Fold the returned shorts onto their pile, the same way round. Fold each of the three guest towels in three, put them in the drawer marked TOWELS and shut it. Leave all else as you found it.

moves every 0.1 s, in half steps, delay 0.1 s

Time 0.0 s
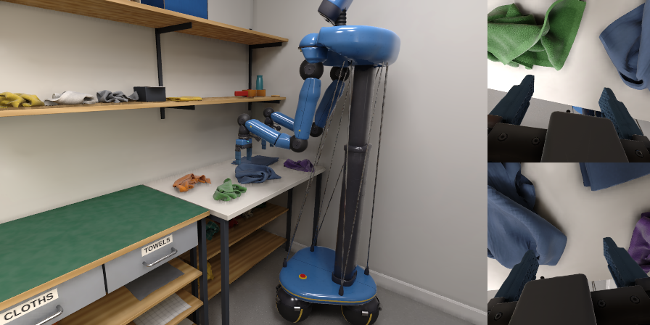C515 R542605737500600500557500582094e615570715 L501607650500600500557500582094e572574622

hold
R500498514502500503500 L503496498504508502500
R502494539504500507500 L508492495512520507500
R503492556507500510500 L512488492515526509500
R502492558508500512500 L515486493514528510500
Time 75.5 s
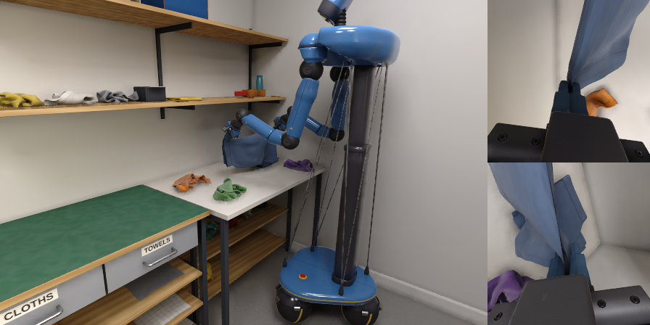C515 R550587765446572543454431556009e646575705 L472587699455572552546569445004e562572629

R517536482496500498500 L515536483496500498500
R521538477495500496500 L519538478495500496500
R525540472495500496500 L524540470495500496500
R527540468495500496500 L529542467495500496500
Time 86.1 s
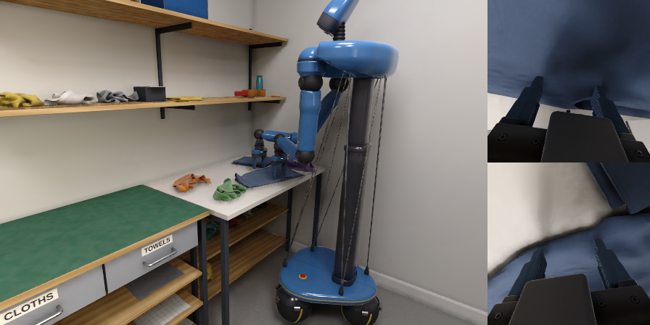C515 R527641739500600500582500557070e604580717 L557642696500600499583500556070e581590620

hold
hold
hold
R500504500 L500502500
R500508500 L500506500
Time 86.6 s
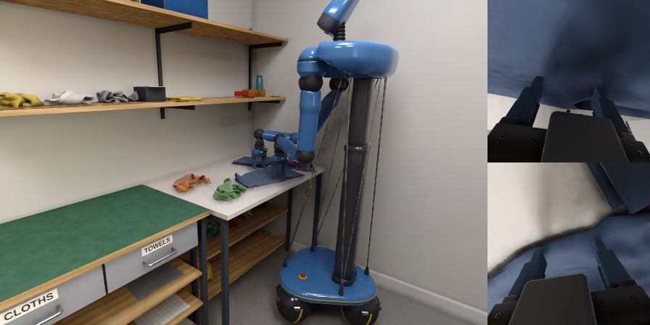C515 R527641739500600500582500557070e604580717 L557642696500600499583500556070e581590621

R502510499 L502510499
R502510499 L502510499
R502510499 L500510500
R500510500 L500510500
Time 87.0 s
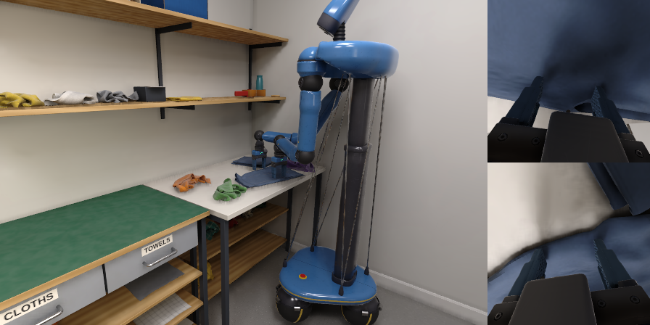C515 R527643739500600500582500557070e604580717 L557644696500600499583500556070e581590620

R500512500 L500510500
R500512500 L500510500
R500510500 L500510500
R500510500 L500510500
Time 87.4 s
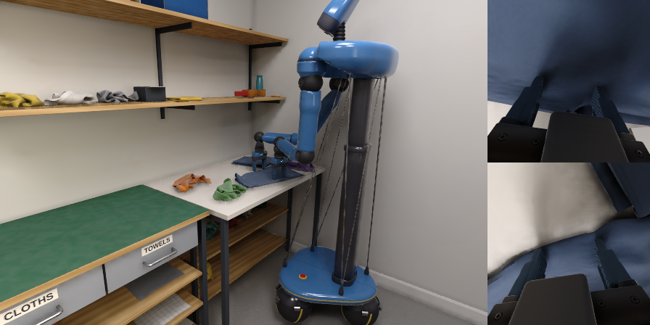C515 R527646739500600500582500557070e604580717 L557646696500600499583500556070e581590620

R500510500 L502510499
R500510500 L502510499
R500500500 L500500500
hold
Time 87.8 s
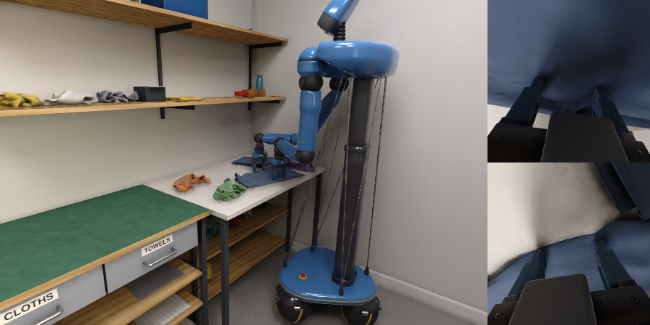C515 R527647739500600500582500557070e603580717 L557647696500600499583500556070e581590620

hold
hold
hold
hold
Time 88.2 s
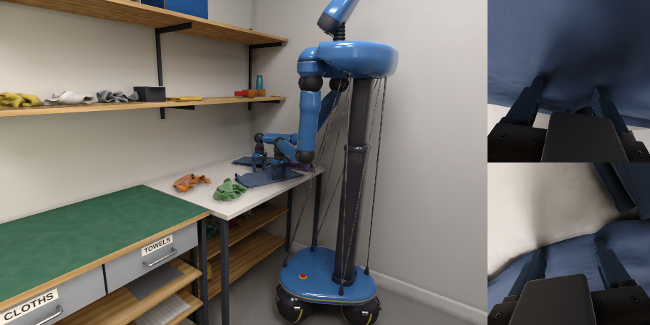C515 R527647739500600500582500557070e604580717 L557647696500600499583500556070e581590620

hold
hold
R500504500 L500504500
hold
R500504500 L500504500
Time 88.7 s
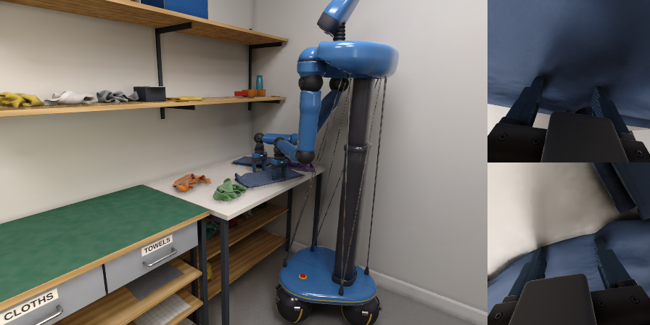C515 R527647739500600500582500557070e604580717 L557647696500600499583500556070e581590620

hold
R500504500500500500490 L500504500500500500490
R500506500500500500490 L500504500500500500490
R500506500500500500490 L500506500500500500490
hold
R501504502500500500490 L500504500500500500490
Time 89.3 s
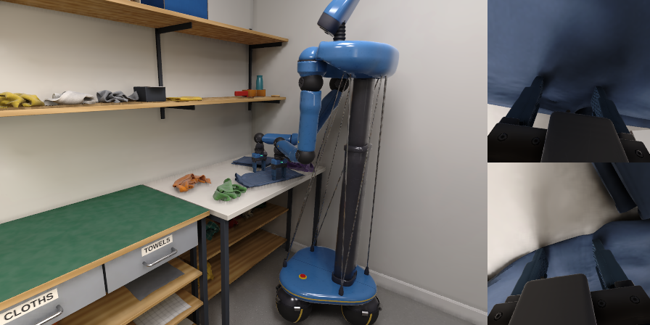C515 R527647739500600500582500557060e603580717 L557647696500600500583500556064e581590620

R500506500500500500490 L500504500500500500490
R500506500500500500490 L500506500500500500490
L500504500500500500493
R501506502500500500495
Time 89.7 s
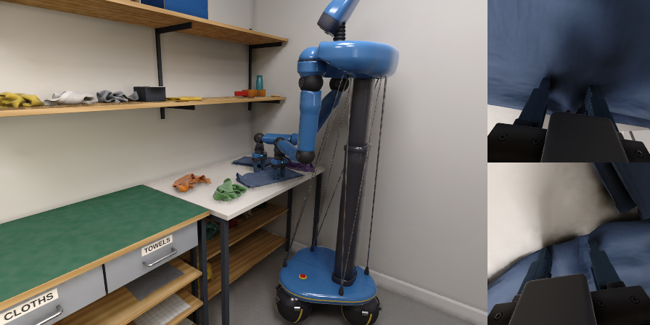C515 R527647739500600500582500557050e603580717 L557647696500600500583500556051e581590620

L499506498
R500506500500500500490 L499506498500500500490
R500506500500500500490 L499504498500500500490
R500506500500500500490 L500506500499500498490
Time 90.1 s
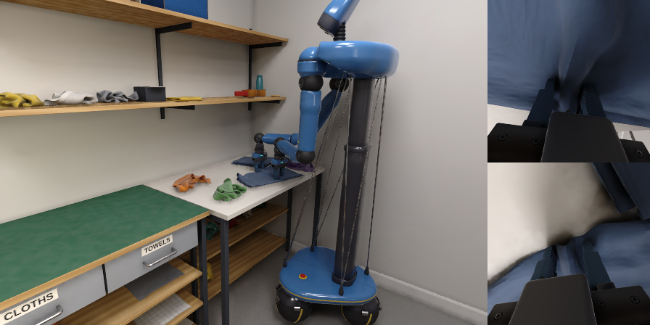C515 R527647739500600500582500557036e603580717 L557647696500600500583500556035e581590620

R500506500500500500490 L500506500499500498490
R500506500500500500496 L500504500500500500490
L500506500500500500493
hold
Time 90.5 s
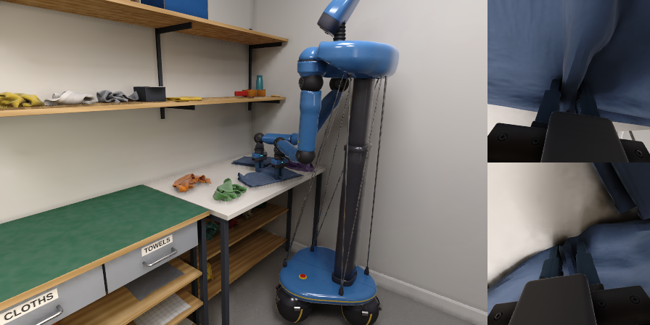C515 R527647739501600500582499557023e603580717 L557647696500600500583500556026e581590620

L500504500
R500506500498500501490 L499504498500500500490
R500506500498500501490 L500506500500500500490
R500506500500500500492 L500506500499500498492
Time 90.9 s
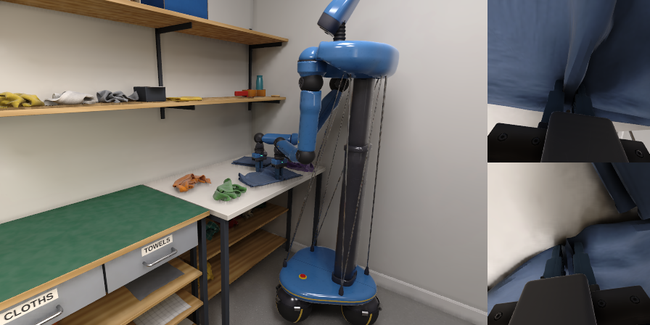C515 R527647739500600500582500557015e603580717 L557647696500600500583500556015e581590620

R500506500500500500492 L500504500499500498492
R500506500500500500492 L500504500500500500494
L500506500500500500494
R500506500500500500493 L499506498500500500494
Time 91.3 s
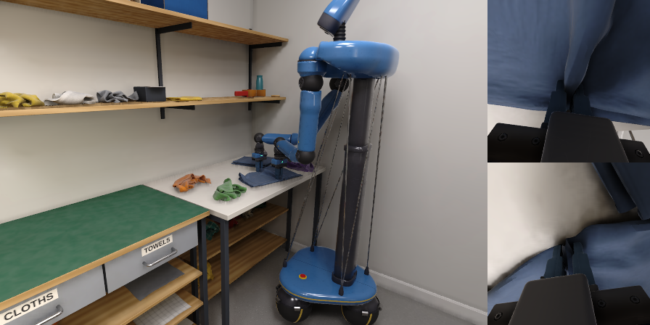C515 R527647739500600500582500557014e603580718 L557647696500600500583500557012e581590620

R500508500500500500495 L499504498
R500508500500500500495
R500508500500500500495
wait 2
R503488501500504500500 L497484499499502498500
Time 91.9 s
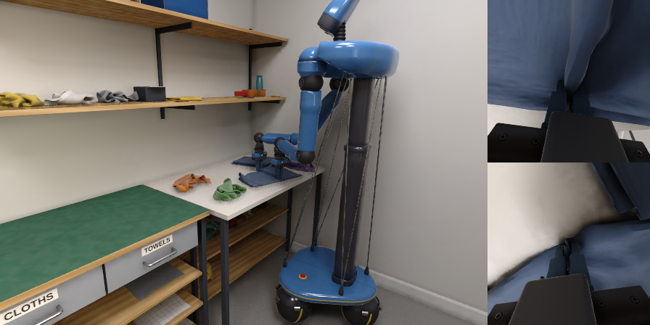C515 R527647739501600500582499557009e603580718 L557647696500600500583500556012e581590620

R503468505501506502500 L496464500499504498500
R503456508499506503500 L496454500500504500500
R504450507498506501500 L496450500498504501500
R503450505500504500500 L497450499497504499500
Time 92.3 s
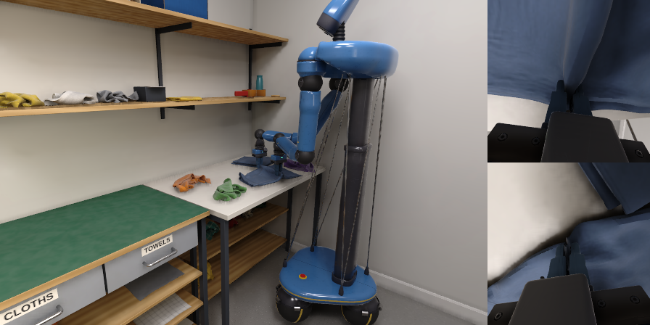C515 R528640740499600500584501554008e605581717 L556639696500600500584500554011e581590620

R503452508500506500500 L496452500500506500500
R504450514503512505500 L487450506505510504500
R506446520504516509500 L480446510507516507500
R510444522505516511500 L479444511508518509500
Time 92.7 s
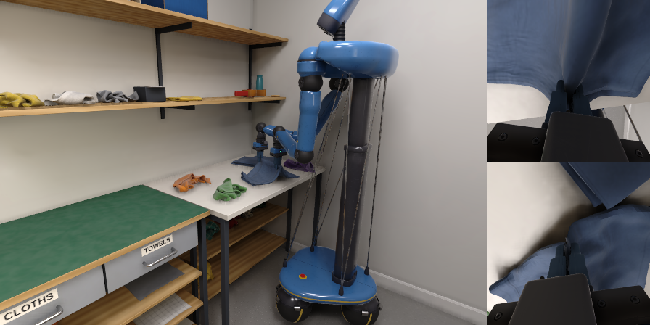C515 R529628743497600501588502547008e606581718 L554628697498600502587500549011e580590622

R511444524506518513500 L480444510509518511500
R511444524506518513500 L480444510511518510500
R511444524505518511500 L479444511511518510500
R509444525505518511500 L479444511509518511500
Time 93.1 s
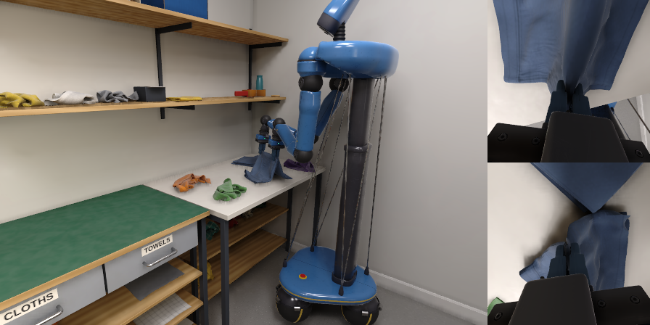C515 R531616748487599506593510536008e610582718 L549615699492599510593504536010e579590624

R507446526504518514500 L478446514509518511500
R510452527505520518500 L476452518511518514500
R512458530504520521500 L475456524512520518500
R514460529504520524500 L472458527514520522500
